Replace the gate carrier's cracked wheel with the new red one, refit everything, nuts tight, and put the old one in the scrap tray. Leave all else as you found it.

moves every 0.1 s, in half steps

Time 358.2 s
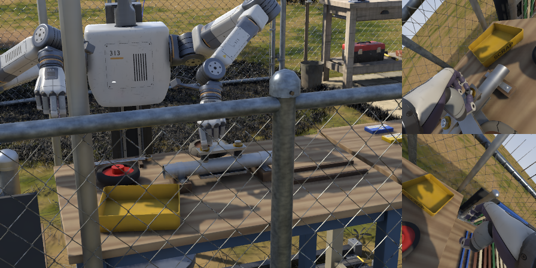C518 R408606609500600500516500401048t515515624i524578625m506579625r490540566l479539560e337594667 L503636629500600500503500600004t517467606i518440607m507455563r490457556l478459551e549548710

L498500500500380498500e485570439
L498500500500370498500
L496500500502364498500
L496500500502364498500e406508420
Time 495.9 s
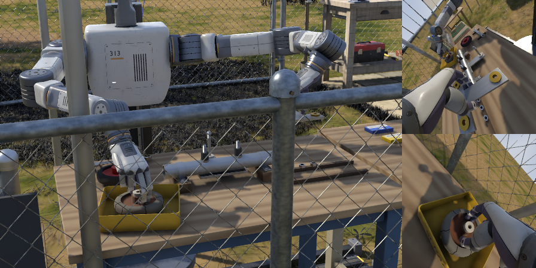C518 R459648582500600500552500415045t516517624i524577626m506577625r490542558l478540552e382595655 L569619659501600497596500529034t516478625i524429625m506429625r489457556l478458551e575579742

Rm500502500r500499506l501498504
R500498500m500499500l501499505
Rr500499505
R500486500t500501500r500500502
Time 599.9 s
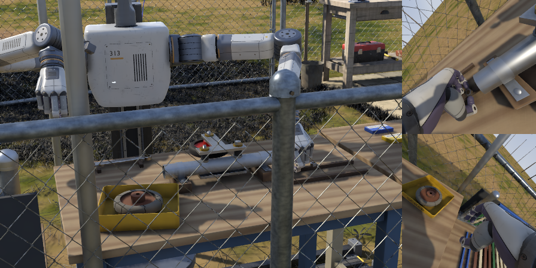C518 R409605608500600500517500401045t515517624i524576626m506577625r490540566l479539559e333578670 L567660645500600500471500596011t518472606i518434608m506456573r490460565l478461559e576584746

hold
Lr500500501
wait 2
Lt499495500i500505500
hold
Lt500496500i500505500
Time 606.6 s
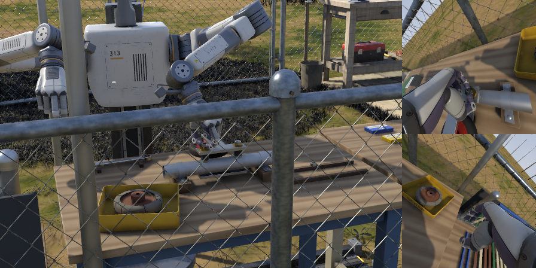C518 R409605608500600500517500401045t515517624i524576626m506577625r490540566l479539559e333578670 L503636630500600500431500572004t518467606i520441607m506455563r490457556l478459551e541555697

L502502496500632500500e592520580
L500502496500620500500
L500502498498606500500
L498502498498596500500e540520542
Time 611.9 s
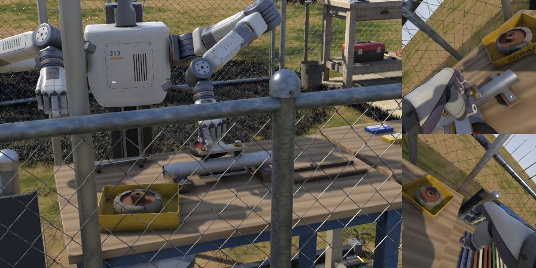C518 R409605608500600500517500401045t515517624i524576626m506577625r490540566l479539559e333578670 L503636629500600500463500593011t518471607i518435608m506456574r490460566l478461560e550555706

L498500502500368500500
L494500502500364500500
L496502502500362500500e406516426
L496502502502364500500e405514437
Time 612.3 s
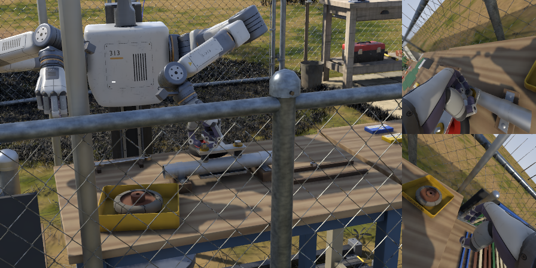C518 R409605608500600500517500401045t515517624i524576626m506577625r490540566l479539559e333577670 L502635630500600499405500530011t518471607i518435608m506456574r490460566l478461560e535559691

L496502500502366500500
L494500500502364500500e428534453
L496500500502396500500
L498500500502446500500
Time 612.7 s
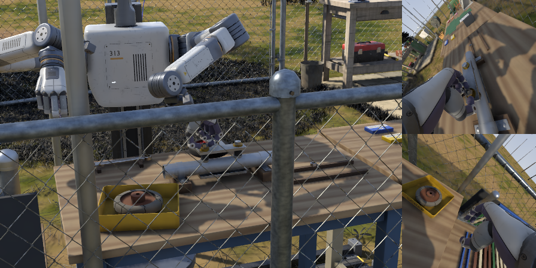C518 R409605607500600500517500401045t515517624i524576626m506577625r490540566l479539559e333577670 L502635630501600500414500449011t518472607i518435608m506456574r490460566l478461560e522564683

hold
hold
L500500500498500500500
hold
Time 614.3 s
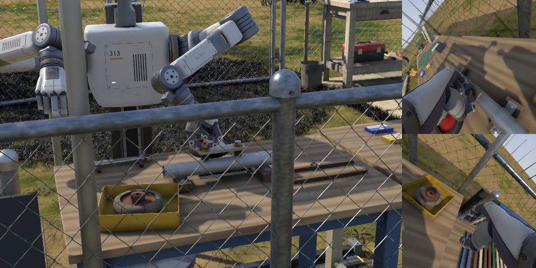C518 R409605608500600500517500401045t515517624i524576626m506577625r490540566l479539559e333578670 L502636630500600499403500523004t518468606i518441608m507456569r490460562l479461556e532557690

L502500498502634500500m500500497r500500497l500500498e590488570
L502500498500634500500
L502500498500632500500t500493497m500500497r500499497l500499498e592514580
L502502498500622500500
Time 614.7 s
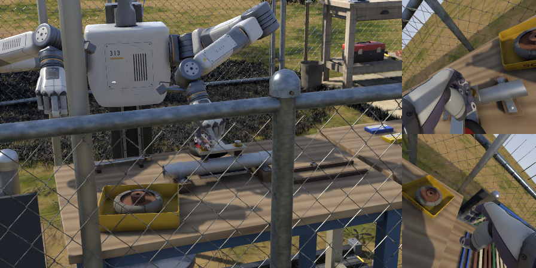C518 R409605608500600500517500401045t515517624i524576626m506577625r490540566l479539559e333578670 L503636629500600500455500589004t518468606i518441608m507456566r490460559l479460553e549557704

L500500498500610502500e559520561
L500500498500598502500m500499498r500499499l500499498
L500500498498588502500
L500500498498580502500
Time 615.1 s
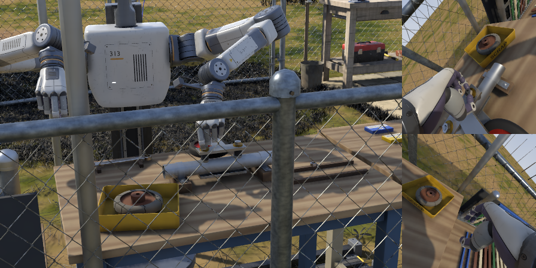C518 R409606607500600500517500401045t515517624i524576626m506577625r490540566l479539559e333578670 L503636629501600500521500598004t517467606i518440608m507455563r490459557l478459551e559561713

L500500498500574502500t501494497r499499499e524558507
L500500498500576500500e524586499
L500502498500580500500
L500502500500584500500
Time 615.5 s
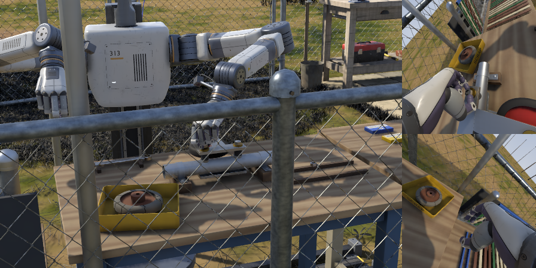C518 R409605608500600500517500401045t515517624i524576626m506577625r490540566l479539559e333578670 L502636629501600500561500579005t518467606i518440608m507455563r490458556l478459551e563574714

L498500500502590500500
L498500500502602500500
L498502500502614500500e446532429
L498502500500626500500
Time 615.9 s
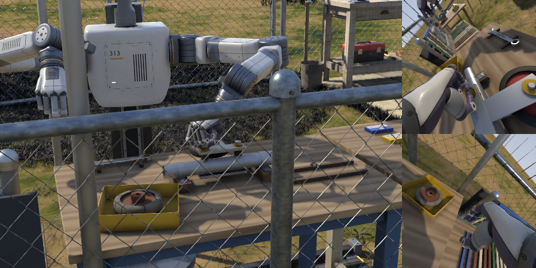C518 R409606607500600500517500401045t515517624i524576626m506577625r490540566l479539559e333578670 L502636629500600500598500520004t518467606i518440608m507455563r490458556l478459551e557583705

L498500500500632500500
L498500500500634500500e393510409
L498500502500632500500
L498502502500626498500e393490433
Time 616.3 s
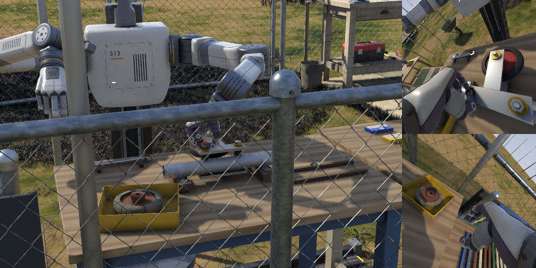C518 R409605607500600500517500401045t515517624i524576626m506577625r490540566l479539559e333577670 L501636629499600499578500437004t518467606i518440608m507455563r490458556l478459551e539585688

L500502502500616498500e405480449
L500500502500610496500e416454462
L500500502500608496500e429442475
L502500502500594496500e447444487
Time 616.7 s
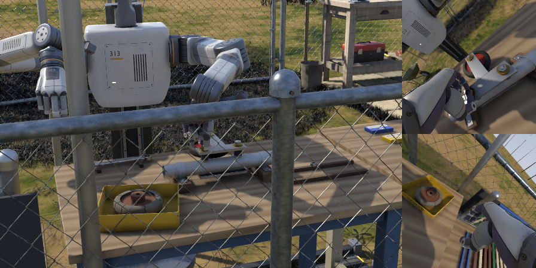C518 R409605608500600500517500401045t515517624i524576626m506577625r490540566l479539559e333578670 L501636629499600500515500401004t518467606i518440608m507455563r490458556l478459551e523579680

L502500502500558498500
L502500500500526498500
hold
hold
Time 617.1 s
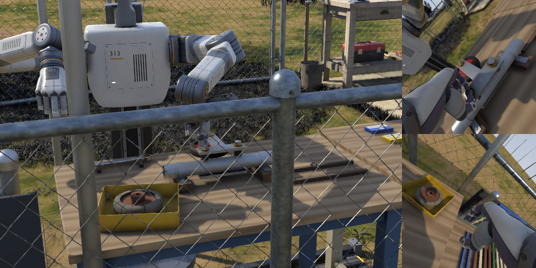C518 R409605608500600500517500401045t515517624i524576626m506577625r490540566l479539559e333578670 L501636629500600500489500401004t518467606i518440608m507455563r490458556l478459551e519575679

L500498500500494498500t499495497r500499500
L500498498500480500500t500498499i501503498
L500498498498440500500t500501500i500499500r500501500
L502500498498400500500t500503500i499498500r500501500e545508516
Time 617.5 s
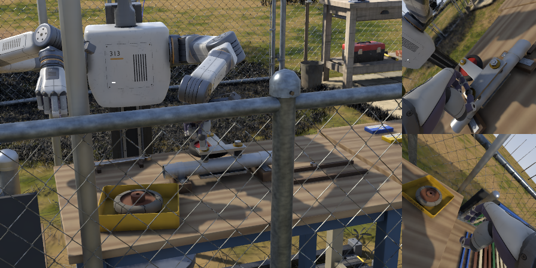C518 R409605607500600500517500401045t515517624i524576626m506577625r490540566l479539559e333578670 L501636629500600500505500400005t518468607i518439608m507455563r490458556l478459551e520576679

L502500498500376500500t500505501i499496500
L504500498500368500500e592496546
L502500498500366502500t500502500
L504500498500366502500t500499499i500498499m500501502r500500501l500501501
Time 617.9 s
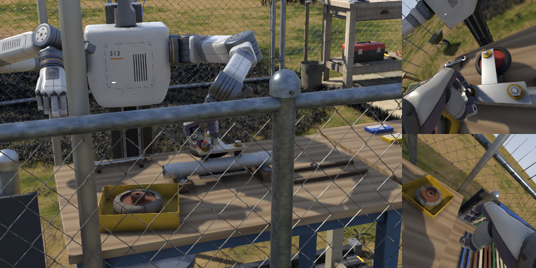C518 R409605607500600500517500401045t515517624i524576626m506577625r490540566l479539559e333578670 L501636629501600500570499428012t518472607i517436608m507455563r490459556l478459551e536576687

L504500500498364502500t500499499m500501503r500501502
L504498500498366500500i500499500
L502498502498370502500m500500505r500501504l501500502e581460592
L500498502498378502500m500500506l501501505
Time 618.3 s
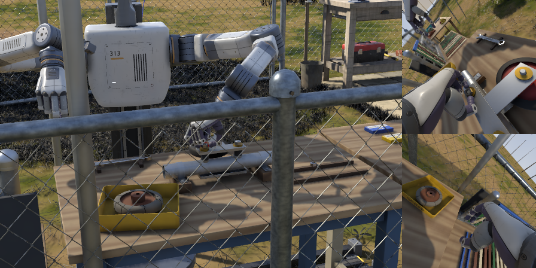C518 R409605608500600500517500401045t515517624i524576626m506577625r490540566l479539559e333578670 L502636628501600501598499519011t518471606i517434608m507456566r490460559l478460552e555572703

L500500502498390502500t499500500m500500506r500501504l501501504e527428563
L500500502498404500500m500500505r500499504
L500500502498414500500l500500502
L500498502498424500500r500499503
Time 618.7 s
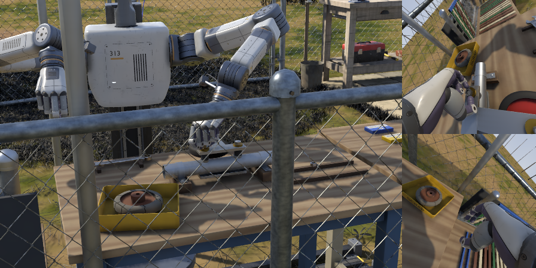C518 R409605608500600500517500401045t515517624i524576626m506577625r490540566l479539559e333578670 L502636629500600500570499571011t517471606i517434608m507456573r490460563l479461556e556557712

L500500502500436500500r500500502l500500502e450414498
L500500502500448500500e468454498
L500502500500452502500l500500502e484480497
L502500500500452500500r500500501l501500501e490490496
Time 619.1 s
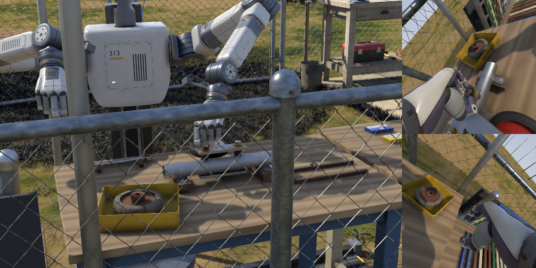C518 R409606608500600500517500401045t515517624i524576626m506577625r490540566l479539559e333578670 L502636629500600500533500594011t517471606i517434608m507456574r490460565l478461559e549545712

L500500500500448500500e498504494
L498500500500432500500e509530488
L500500500500412500500e513554473
L502498500500394500500e506570456
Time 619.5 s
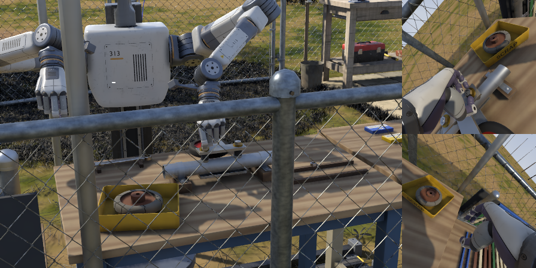C518 R409605608500600500517500401045t515517624i524576626m506577625r490540566l479539559e333578670 L502636629500600500498500600011t517471606i517434608m507456574r490460566l479461559e550550709

L502500502500380500500e477558437
L500500502500372500500
L496500502500366500500
L494500502500366500500e406508424
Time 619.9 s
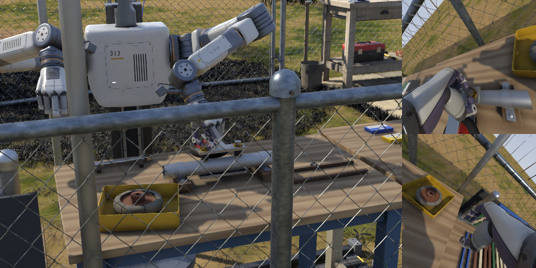C518 R409605608500600500517500401045t515517624i524576626m506577625r490540566l479539559e333578670 L503635630499600499421500561011t517472606i517434608m507456574r490459566l479461559e542557697

L494502502502364500500
L496502500502366500500e409516440
L496502500502366500500
L496500500502390500500
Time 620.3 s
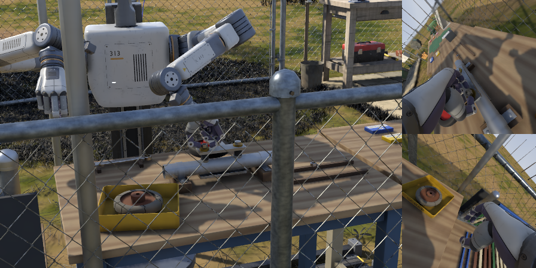C518 R409605607500600500517500401045t515517624i524576626m506577625r490540566l479539559e333578670 L502636630500600499401500488011t517472606i517434608m507456574r490459566l479461559e525561685

L496500500502436500500
hold
hold
hold
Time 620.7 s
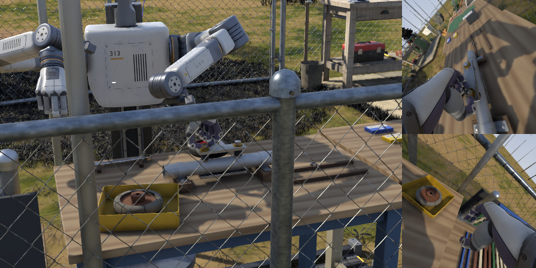C518 R409605608500600500517500401045t515517624i524576626m506577625r490540566l479539559e333578670 L502635630500600500413500450011t517472606i517434608m507456574r490460566l479461559e522564683

L500500500500490500500t500495500i500505500
L500500500500480500500
L500502500500482500500i500505500
Lt500502500i501506500
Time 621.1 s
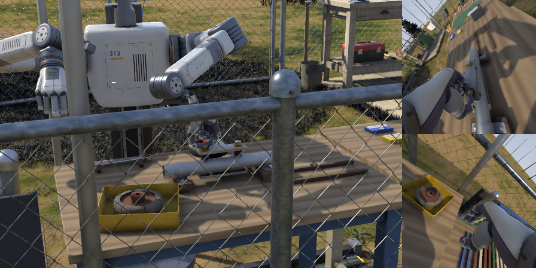C518 R409605607500600500517500401045t515517624i524576626m506577625r490540566l479539559e333578670 L502635630500600500418500443006t517468607i518438608m507456574r490460566l479461559e521565682

L500500500500504500500t500502499i500502499e500492504
L500500500500518502500t501498498i501503497m500500499r500500498l500500499e504486506
L500500500500556502500t501494497i501505496m500500497r500500497l500500497
L502500500500594500500i501506497
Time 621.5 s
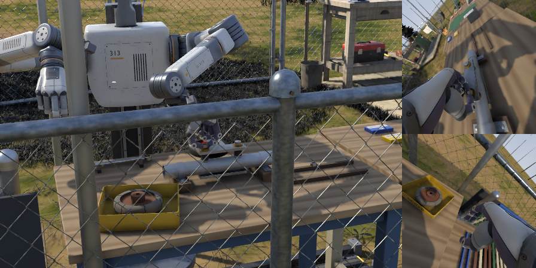C518 R409605607500600500517500401045t515517624i524576626m506577625r490540566l479539559e333578670 L502636630500600500411500454005t518468606i518440607m507456573r490459565l479461558e522563683

L504500500498620500500t500494498i501507497m500500497r500500497e554460539
L504498500498626500500i501508497m500500497r500500497l501499498
L504498498500624500500m500500497l501499498e571470555
L502500498500624498500m500500497r500500497l501499498
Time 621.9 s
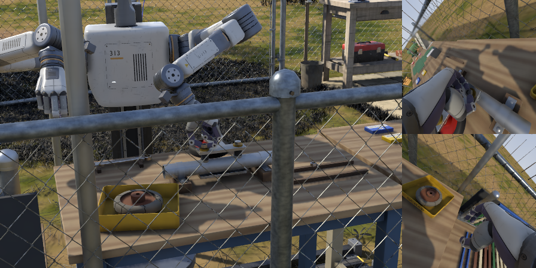C518 R409605608500600500517500401045t515517624i524576626m506577625r490540566l479539559e333578670 L502636630500600500405500532004t518467606i518441608m507456569r490460561l479460555e534557692

L502500498500624500500m500500497l500500498e585494568
L502500498500624500500
L500500498500624500500m500500497r500499497l500500498
L500502498500620500500e584542572
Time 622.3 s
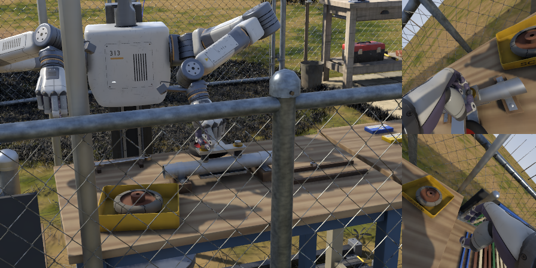C518 R409605608500600500517500401045t515517624i524576626m506577625r490540566l479539559e333578670 L503636629500600500459500591004t518467606i518440608m507456565r490460559l479460553e550558705

L500500498500608502500
L500502498500594502500m500499498r500499499l500499499
L500500498500584502500
L500500498500580502500
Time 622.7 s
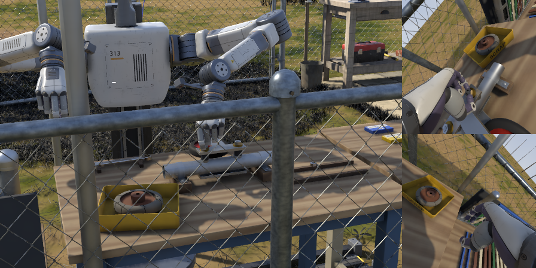C518 R409605607500600500517500401045t515517624i524576626m506577625r490540566l479539559e333578670 L503636629500600500523500597004t518467606i518440608m507455563r490458557l478459551e560564714

L498500498500578500500r499499499e518546507
L498500498498576500500e516570497
L498500498500582500500e509586488
L500500498500590502500
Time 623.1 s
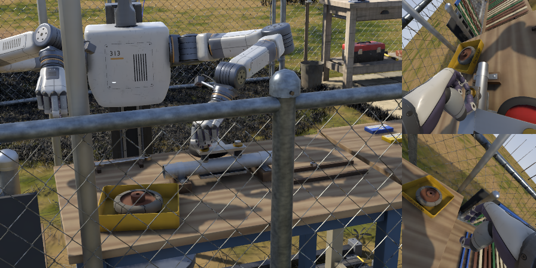C518 R409605608500600500517500401045t515517624i524576626m506577625r490540566l479539559e333578670 L502636629500600500563500578004t518467606i518440608m507455562r490458556l478459551e563576714

L498502500500598500500
L498500500500608500500
L498500500500618500500e438526421
L498502500500626500500
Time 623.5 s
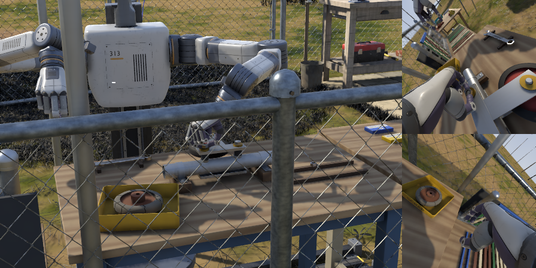C518 R409605608500600500517500401045t515517624i524576626m506577625r490540566l479539559e333578670 L502636629500600500599500513004t518467606i518440608m507455562r490457556l478459551e556585703

L496500500498626500500
L498502502500628500500e394502411
L498500502500626498500
L498500502500616498500
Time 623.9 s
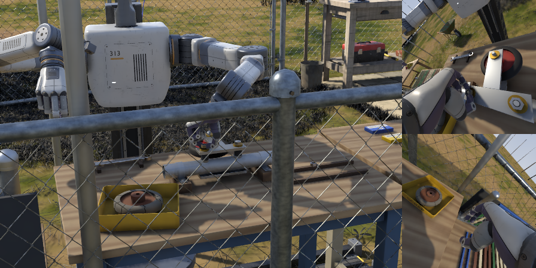C518 R409605608500600500517500401045t515517624i524576626m506577625r490540566l479539559e333578670 L501636629499600500583501444004t518467606i518440608m507455562r490457556l478459551e538586687

L498500502500606496500e414482454
L500502502500602496500e422452468
L500500502498604496500e431432475
L502500502498600496500e445436485
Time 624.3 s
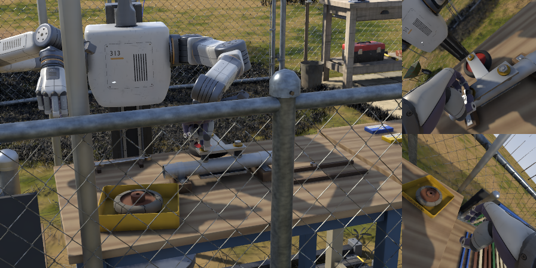C518 R409606608500600500517500401045t515517624i524576626m506577625r490540566l479539559e333578670 L501636629499600500518500402004t518467606i518441608m507455562r490457556l478459551e523579680

L502500502500566498500
hold
L502500500500506498500
hold
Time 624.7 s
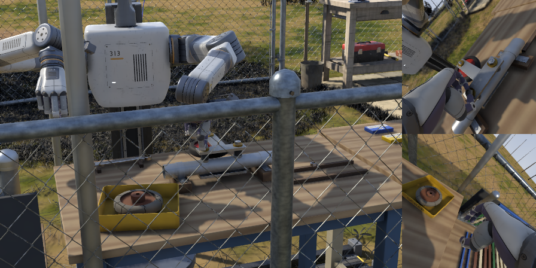C518 R409605607500600500517500401045t515517624i524576626m506577625r490540566l479539559e333578670 L501636629499600501489500401004t518467606i518440608m507455562r490457556l478459551e519575679

Li501507497
L502500500500496498500t500498499i501503499
L502498500500490498500t500501500i500499500
L500498498498458500500t500503501i500498500
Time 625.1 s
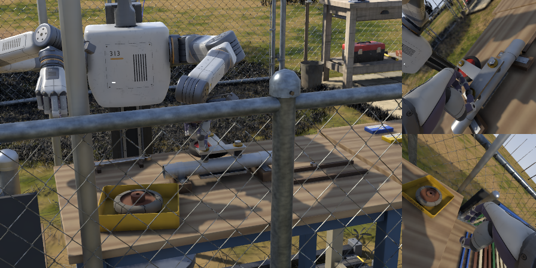C518 R409605607500600500517500401045t515517624i524576626m506577625r490540566l479539559e333578670 L501636629500600500491500400005t518468606i518440608m507455562r490457556l478459551e519575679

L500500498498416500500t500504500i499496499e533508510
L504500498498382500500
L504500498500370500500t500501499e584502538
L502500498500366502500i500499500m500501503r500501502l500501502
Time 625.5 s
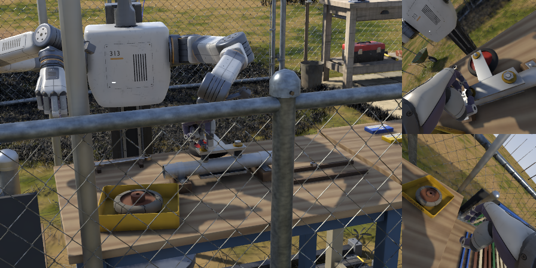C518 R409605607500600500517500401045t515517624i524576626m506577625r490540566l479539559e333578670 L501636629501600499554499416011t518471606i518436607m507455562r490457556l478459551e529576683

L502500498500364502500i500499500m500501507r500501504l500501504
L504498500500364502500m500501509l500501503
L504498500498366502500r500501506l501501505e605476593
L502498500498370502500m499500505l501501504
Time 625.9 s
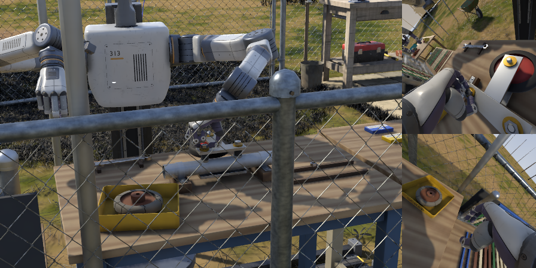C518 R409605607500600500517500401045t515517624i524576626m506577625r490540566l479539559e333578670 L502636628501600501599499488010t518471606i518435608m507456571r490459561l478460555e549575697

L502500500498372500500r500501505l501501504e564450585
L500500502498384502500r500500502
L500498502496398502500m500500501r500500502e512422549
L498500502498412500500
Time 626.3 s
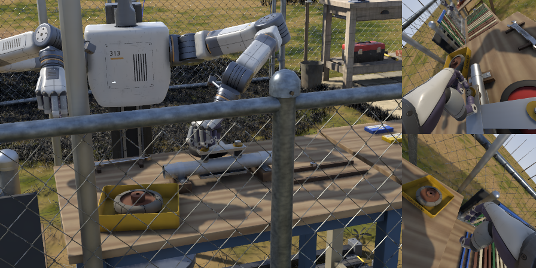C518 R409605608500600500517500401045t515517624i524576626m506577625r490540566l479539559e333578670 L502636629500600500579500562010t518471606i518435608m506457574r490460565l479461559e558564711

L500498502498420500500
L500500502500432500500e444402501
L502498502500442500500e458436500
L500500502500448500500e476470497
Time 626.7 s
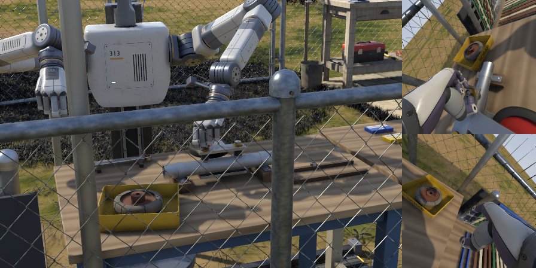C518 R409606608500600500517500401045t515517624i524576626m506577625r490540566l479539559e333578670 L502636629500600500543500590010t518471606i518435608m506457574r490460566l479461559e550547712

L502500500500450500500e488486497
L500500500500450500500e496500494
L500500500500434500500e507524488
L498500500500416500500e515548477
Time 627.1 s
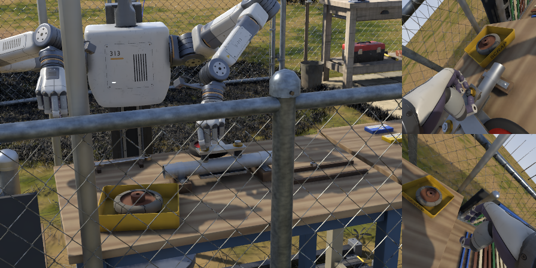C518 R409605608500600500517500401045t515517624i524576626m506577625r490540566l479539559e333578670 L503636629500600501509499600010t518471606i518435608m506457574r490460566l479461559e549546711

L500500500498398500500e508568460
L502500500498384500500e483564441
L500500502500372500500
L498500502500366500500
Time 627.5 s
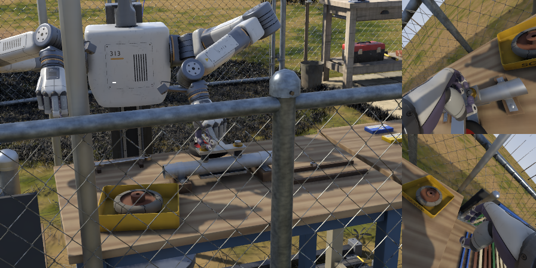C518 R409605608500600500517500401045t515517624i524576626m506577625r490540566l479539559e333578670 L503636630500600500440500580010t518471606i518435608m506457574r490460566l479461559e547557701

L494500502502366500500e406506422
L496502502502366500500
L496500500502366500500e409516438
L496502500502366500500
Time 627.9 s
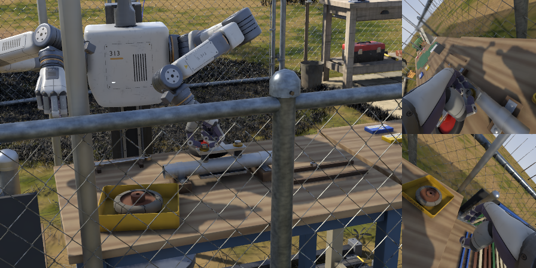C518 R409605608500600500517500401045t515517624i524576626m506577625r490540566l479539559e333578670 L502636630500600499400500503010t518471606i518435608m506457574r490460566l479461559e530560688

L496500500502382500500e436526461
L496500500502426500500
L500500500500472500500
hold
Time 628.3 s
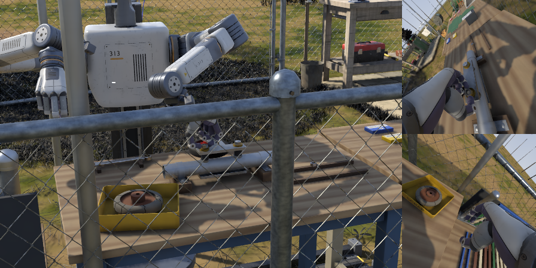C518 R409606607500600500517500401045t515517624i524576626m506577625r490540566l479539559e333578670 L502636630500600500413500451010t518471606i518435608m506457574r490460566l479461559e522564683

hold
L500500500500504500500t499498500i500502500
L500500500500506500500t499495500i500505500
hold
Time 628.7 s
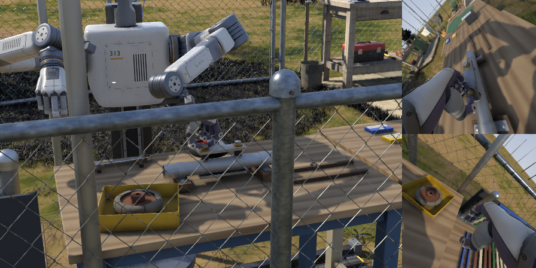C518 R409605607500600500517500401045t515517624i524576626m506577625r490540566l479539559e333578670 L502636630500600500412500452008t517469606i518436608m506457574r490460566l479461559e522563683

L500500500500504500500i500505500
L500500500500508500500t500503500i500505500
L500500500500520500500t500501499i500502499
L502500500500558500500t501497498i501504497m500500498r500500498l500500498
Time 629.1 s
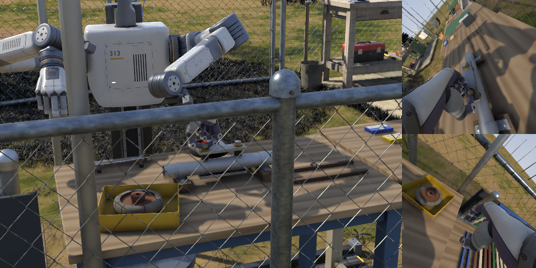C518 R409605608500600500517500401045t515517624i524576626m506577625r490540566l479539559e333578670 L502636630500600500409500458007t517470606i518440608m506457574r490460566l479461559e523563683

L502500500500598500500t501493497i501505496m500500497r500500497
L504500500500626500500m500500497l501500497e564462547
L504498500500632500500t500493498i501507498m500500497r500500497
L504500498500634500500m500500497r500500497l501499497e583476566
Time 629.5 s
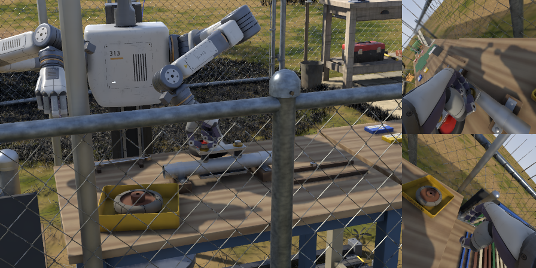C518 R409605608500600500517500401045t515517624i524576626m506577625r490540566l479539559e333578670 L502636630500600500402500518005t518468606i518440607m506457571r490460563l479461557e533557691

L502500498500632500500i501507497m500500497
L502500498500632500500m500500497r500500497l500500498e592504578
L502500498500628500500m500500497l500500498
L500500498500618500500m500500497r500499497e576522570
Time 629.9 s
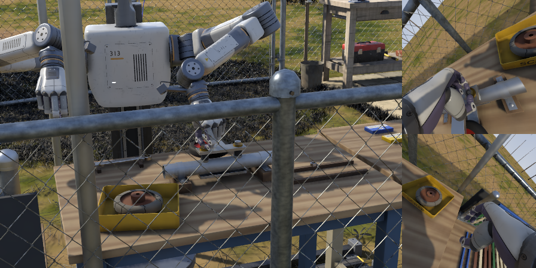C518 R409605607500600500517500401045t515517624i524576626m506577625r490540566l479539559e333578670 L503636629500600501460500592004t517468606i518440608m506457567r490460560l479460554e550557705

L500500498500606502500
L500500498500594502500t501494497m500499498r500499498l500499498e538518540
L500500498498584502500
L498500498498576502500e525538517
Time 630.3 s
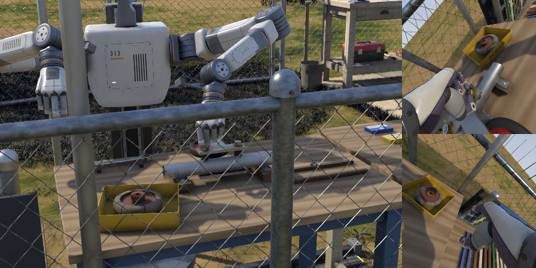C518 R409605607500600500517500401045t515517624i524576626m506577625r490540566l479539559e333578670 L503636629500600500518500598005t517467606i518439608m506456564r490459557l478460552e559561713

L498500498500574500500m500499499r500499499l500499499e526568507
L498500498500576500500e524588501
L498500498500580500500e511592487
L498500500500584500500
